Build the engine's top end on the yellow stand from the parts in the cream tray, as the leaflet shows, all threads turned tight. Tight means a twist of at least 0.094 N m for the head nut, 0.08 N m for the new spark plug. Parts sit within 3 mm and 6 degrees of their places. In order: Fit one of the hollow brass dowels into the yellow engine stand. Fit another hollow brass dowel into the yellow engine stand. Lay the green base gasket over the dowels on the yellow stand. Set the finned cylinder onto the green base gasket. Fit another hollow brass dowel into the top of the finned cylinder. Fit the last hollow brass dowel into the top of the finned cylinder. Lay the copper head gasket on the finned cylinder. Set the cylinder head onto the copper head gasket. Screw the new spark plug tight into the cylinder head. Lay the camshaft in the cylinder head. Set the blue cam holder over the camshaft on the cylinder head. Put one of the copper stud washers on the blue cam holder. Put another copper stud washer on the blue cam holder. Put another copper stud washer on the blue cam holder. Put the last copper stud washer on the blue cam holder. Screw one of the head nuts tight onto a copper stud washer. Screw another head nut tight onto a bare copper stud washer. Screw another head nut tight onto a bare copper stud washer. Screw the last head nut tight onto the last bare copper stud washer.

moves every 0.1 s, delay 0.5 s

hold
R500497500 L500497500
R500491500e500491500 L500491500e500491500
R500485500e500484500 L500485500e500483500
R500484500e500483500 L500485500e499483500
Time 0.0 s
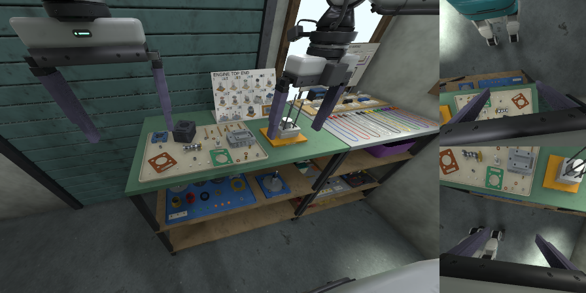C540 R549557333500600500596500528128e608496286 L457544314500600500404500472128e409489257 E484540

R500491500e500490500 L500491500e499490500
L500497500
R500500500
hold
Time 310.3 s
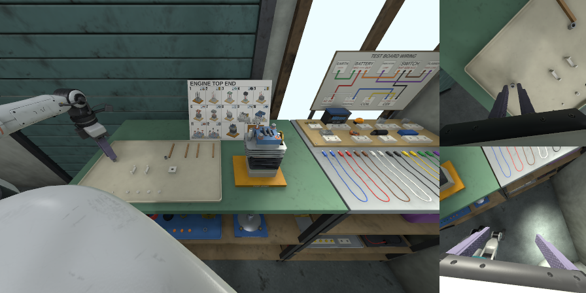C542 R610556259500600500583500444128e611495184 L380619366500600500583500444024e377542292 E534542

L500505500
hold
L500500500
L500500500501500500476
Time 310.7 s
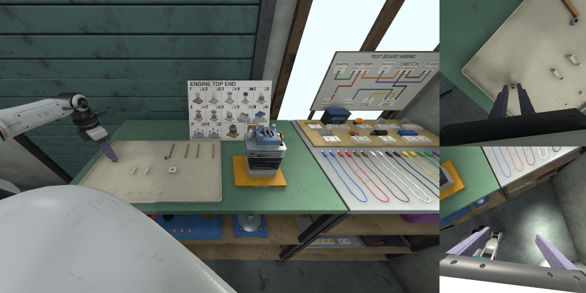C542 R610556259500600500583500444128e611495184 L379623366500600500581500442024e377543292 E534542

hold
hold
hold
hold
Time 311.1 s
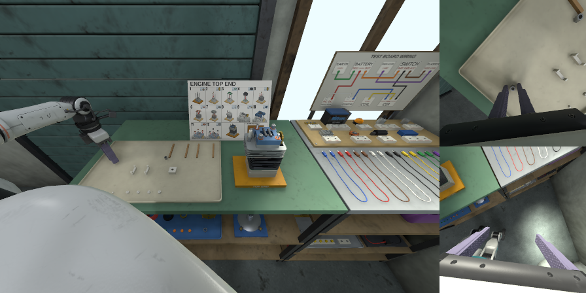C542 R610556259500600500583500444128e611495184 L379625366500600500581500442024e377543293 E534542

hold
hold
hold
L500488500
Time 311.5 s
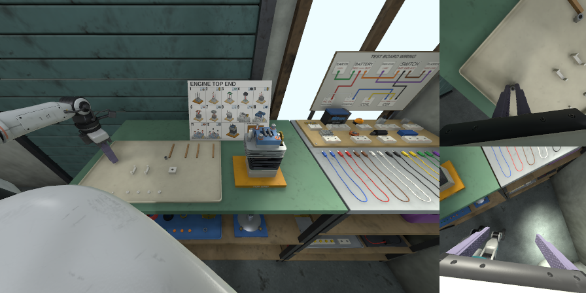C542 R610556259500600500583500444128e611495184 L379625366500600501581501442013e377543292 E534542

L502475500
L512470499499496500500
L524470499499491500500
L538475498500486500500
L547481498500482500500
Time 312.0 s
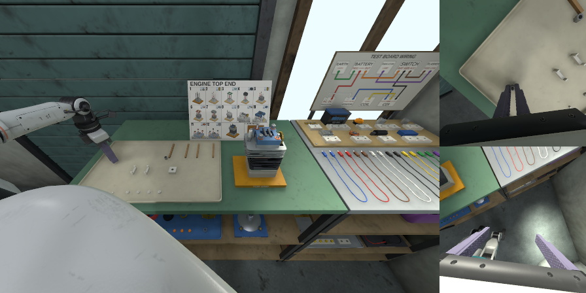C542 R610556259500600500583500444128e611495184 L379625366500600501581501442012e377543292 E534542

L550484498499481499500e505501510
L551484498499481499500e507501515
L551484498500481499500
L550484497500480500500
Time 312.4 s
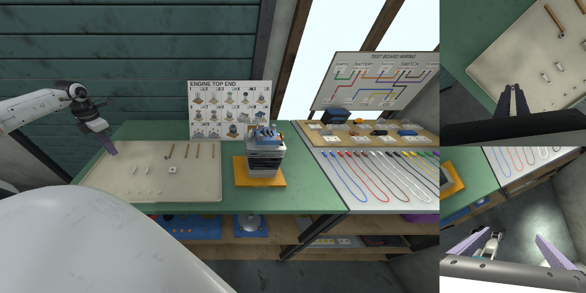C542 R610556259500600500583500444128e611495184 L387612366500600501586501450012e376542291 E534542

L550484497500480500500
L551484498500481499500
L551485498499481499500
L550484498499480499500
